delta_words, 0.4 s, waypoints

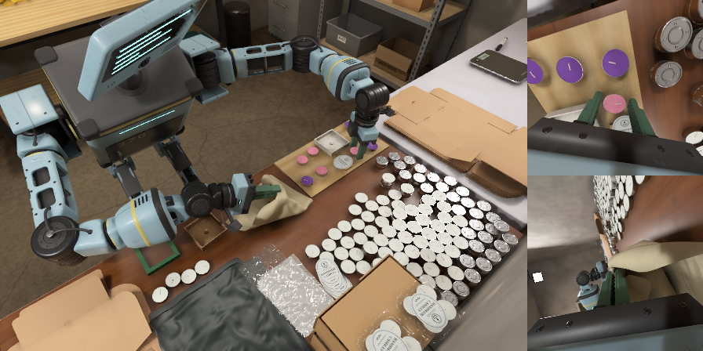R 19 683 536, 92 25 31, -24 97 -8, 3. L 295 765 768, -1 100 0, 16 0 -99, 46. Base. Camera 789, -1 76 65, 100 2 0

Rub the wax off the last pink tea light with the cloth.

R right 0 tipaway 0 open 1 L right 0 tipaway 0 close 5
